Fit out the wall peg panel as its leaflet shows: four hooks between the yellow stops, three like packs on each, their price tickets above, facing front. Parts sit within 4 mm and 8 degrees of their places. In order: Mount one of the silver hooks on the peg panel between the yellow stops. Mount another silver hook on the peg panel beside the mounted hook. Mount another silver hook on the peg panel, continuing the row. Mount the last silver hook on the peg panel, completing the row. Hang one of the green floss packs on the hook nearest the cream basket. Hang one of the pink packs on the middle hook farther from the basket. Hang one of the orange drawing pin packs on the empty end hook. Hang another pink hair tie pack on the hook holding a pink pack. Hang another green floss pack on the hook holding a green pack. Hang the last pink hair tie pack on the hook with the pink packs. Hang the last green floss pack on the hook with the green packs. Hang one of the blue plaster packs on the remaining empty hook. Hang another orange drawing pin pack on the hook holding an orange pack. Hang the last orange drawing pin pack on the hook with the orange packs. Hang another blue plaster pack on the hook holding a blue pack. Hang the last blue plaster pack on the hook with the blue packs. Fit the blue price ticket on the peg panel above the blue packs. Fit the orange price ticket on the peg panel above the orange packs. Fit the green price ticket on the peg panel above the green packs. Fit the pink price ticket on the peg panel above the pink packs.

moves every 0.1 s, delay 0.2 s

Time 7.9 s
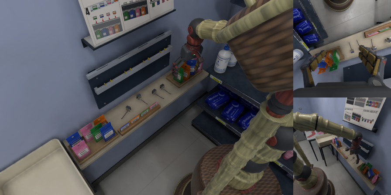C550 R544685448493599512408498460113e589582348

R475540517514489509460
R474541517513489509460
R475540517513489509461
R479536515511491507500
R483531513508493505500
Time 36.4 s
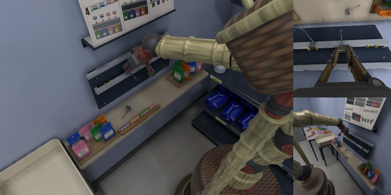C550 R473658431460578548424501435026e586585338

R500499502495500495500
R500500501496500496500
R500500500497500497500
R501499500
R501499499499500500500
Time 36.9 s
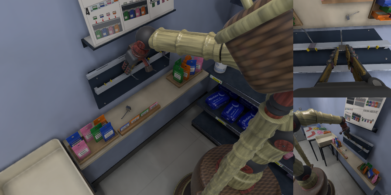C550 R473659432467585540424501435026e580586342

hold
hold
R502499500500500500510
hold
hold
hold
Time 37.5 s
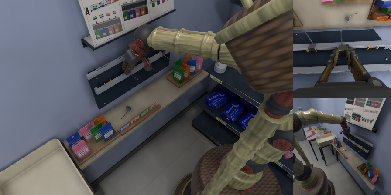C550 R472659432468587538424501435026e579586343

hold
R501499499
hold
hold
hold
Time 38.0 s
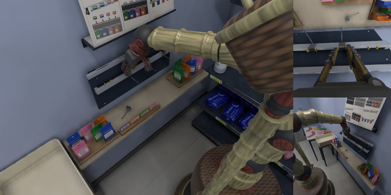C550 R472660432468587538424501435036e579586343

R505491496
R509483491500500500497
R518480482
R526485475500499500500
R529492471500498500500
R529501471500497500500
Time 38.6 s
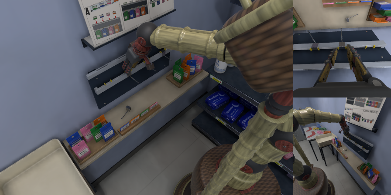C550 R476655428468587538424501435036e583584339

R524513474499496499500
R518524478499495499500
R508537484499493499500
R501546490499492499500
R497550494499491499500
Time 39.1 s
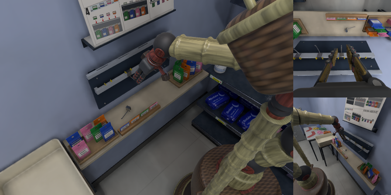C550 R488659413466587536429501430033e598584329

R496550495499491499500
R495549496499492500500
R493548499499492500500
R487545505499493500500
R482542511500494500500
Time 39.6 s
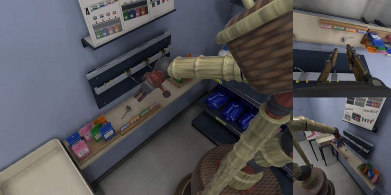C550 R486683410462588530439501421033e592586333

R478537515500495500500
R478532516500496500500
R479528515500497501500
R483526512500498501500
R487521509
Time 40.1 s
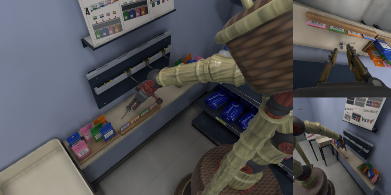C550 R476709416460589524449500414033e575592346

R491515506
R496507503
hold
hold
hold
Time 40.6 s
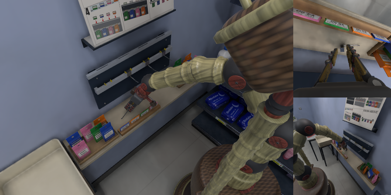C550 R469720421459589523451500413033e566597353

hold
R497503501
R494508502500500500477
R494510502
R496508502
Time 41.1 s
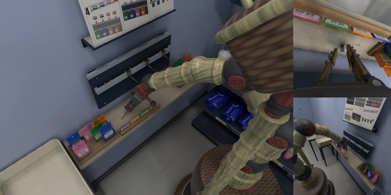C550 R469721421459588523451500413033e565597354

R499504501
hold
hold
R501498499500499500500
hold
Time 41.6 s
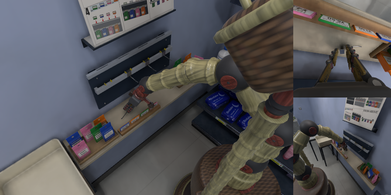C550 R466725423459588523451500413029e562599356

hold
R504493500500501500500
R509488500500502500500
R519489500500504500500
R527496500500507500500
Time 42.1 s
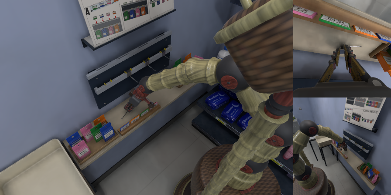C550 R467724423459589523451500413017e562599356

R522503500
R512507500500503500500
R505506500
hold
R501498500
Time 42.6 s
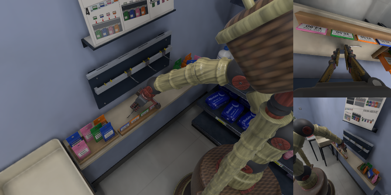C550 R476724422461588526445500417016e568597353

hold
hold
hold
R501499499500500500516
hold
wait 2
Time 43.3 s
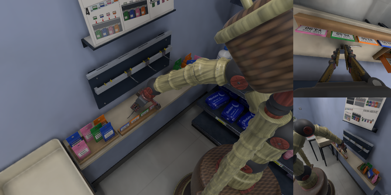C550 R476725422461588526444500417016e567597353

hold
hold
hold
hold
R505490498
R509482495500501500509
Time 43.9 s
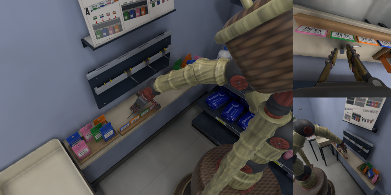C550 R476725422461589526444500417033e567597353

R507481494500507500500
R503487495500513500500
R498493497501517500500
R497496497501518500500
R497496497501519500500
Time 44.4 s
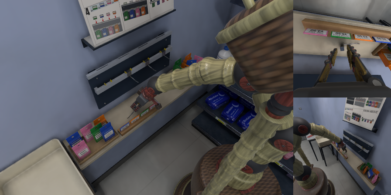C550 R478718420464588530436500423038e571594349

R497495498500520501500
R497496498500520501500
R497496498500519500500
R497496497501519500500
R497496497501519501500
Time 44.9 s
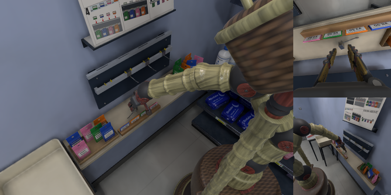C550 R476717419477588542413501450042e568597347

R497496497501519501500
R497496497500520500500
R497497497500520500500
R497497497500519500500
R498496497501519500500
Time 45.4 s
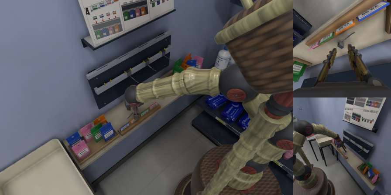C550 R474716419491587548402501481042e560601347

R497496497501519500500
R497496497501519500500
R497496497500519501500
R498497496500519501500
R498497497501518500500
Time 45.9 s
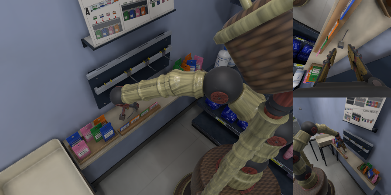C550 R472715417511587548402501521042e550605348

R498500499501518500500
R499504501500516500500
R503510505500510500500
R505513507500505500500
R505509505
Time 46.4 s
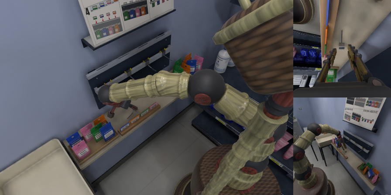C550 R470715416525586543414500550042e540610352

hold
hold
hold
R503503502
R504508504501499501476
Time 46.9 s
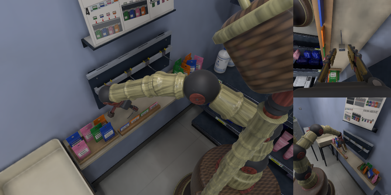C550 R471720419529587541417501556042e539612353

R504510505
R504507503
R503504502
hold
hold
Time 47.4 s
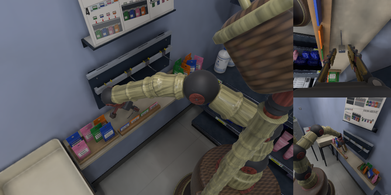C550 R472723420528586542417500556042e539613354

R501497499
hold
hold
hold
hold
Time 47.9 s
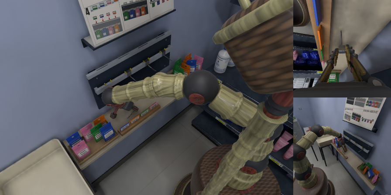C550 R473724421528586542417499555026e539613354

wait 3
R501488498500498500500
R500477496500495500500
R499467491501490500500
R500464487502485500500
R499461485502482500500
R498460485502482500500
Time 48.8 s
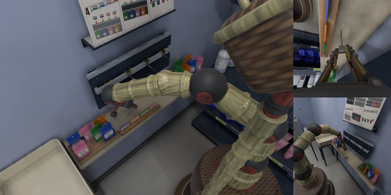C550 R472714418523586546411499546026e543609352

R497460486502482500500
R497460485502482500500
R498459485502482501500
R498459485502481501500
R498460485502481500500
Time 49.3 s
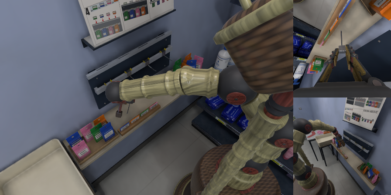C550 R470696411507584554401498516026e558598342

R497460486502482500500
R495461488502482501500
R495463490502481501500
R492465493502481501500
R489468497502481500500
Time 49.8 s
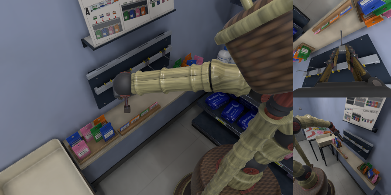C550 R467673404484581556403497477026e574591336

R485472502503481500500
R483475506502482501500
R482477509502483501500
R482480511502484501500
R483488512502489501500
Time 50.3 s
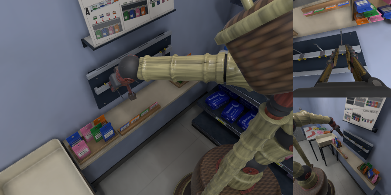C550 R459658405465579550417498445026e581588335

R486498512
R492500507501499501500
hold
hold
hold
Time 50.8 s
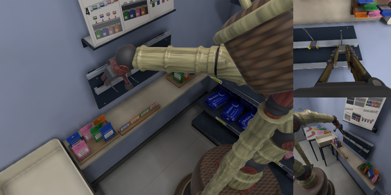C550 R451655411459578546425499434026e577588338

hold
hold
R501499500
hold
hold
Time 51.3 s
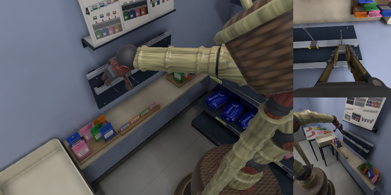C550 R451655411458578546425499434026e577588338

R501503500
R500507500
R499507501
R499503502499500500500
R500501502498500498500
R500500502496500496500
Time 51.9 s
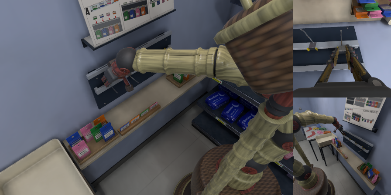C550 R451658411458578546425499434026e576588338

R499500502495500495500
R499499501495500495500
R499500500496500496500
R500500500497500497500
hold
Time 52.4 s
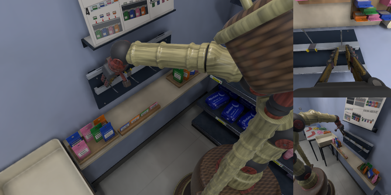C550 R450659412465585539425499434026e571589341

hold
hold
R501499500500500500510
R501500500
hold
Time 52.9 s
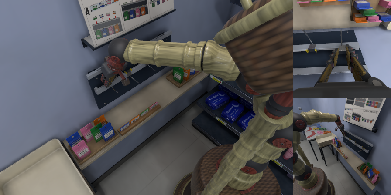C550 R450660412466587537425499434026e569589343

hold
hold
hold
hold
hold
R505491496
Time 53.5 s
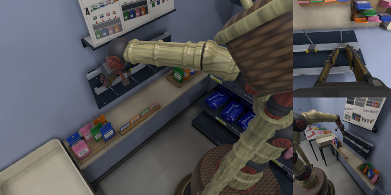C550 R450660413467587537425499434035e568589343

R508483492499501500490
R509483486497507500480
R508491483496512500500
R504501483494515500500
R502506485493517500500
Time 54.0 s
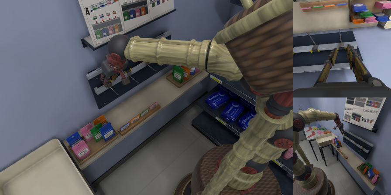C550 R452655408469588537420497440035e570588341

R502509486493517500500
R501508485494517500500
R499509485494517500500
R497510485493517499500
R495512486493517499500
